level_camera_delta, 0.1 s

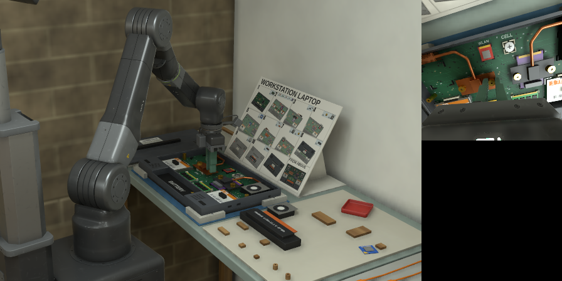R 7 786 1911, 0 100 0, 37 0 -93, 14. Base. Camera 827, 0 34 94, 100 -1 0

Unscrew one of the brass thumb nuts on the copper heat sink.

R499500500500465500515 B500500500
